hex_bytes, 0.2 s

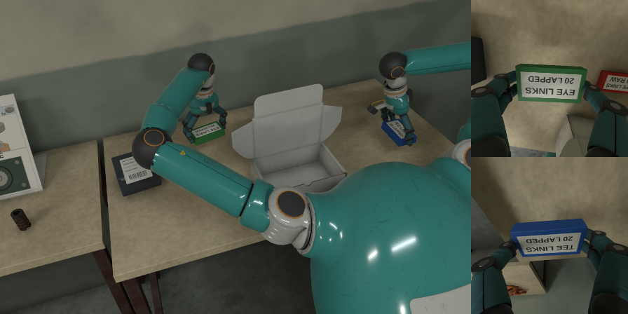R 451 739 962, 28 96 6, -22 0 98, 94, tips 0 -56 146, 12 55 147, -12 55 147. L -135 726 987, -5 99 10, 88 0 47, 94, tips 0 57 146, 12 -53 147, -12 -53 147. Base. Camera 837, -4 65 76, 100 6 0

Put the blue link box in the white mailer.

8917FD7A879D7FE6BE6058008008008008008008008008006346157B77F57F58625F8800800800800800800800800800800800800
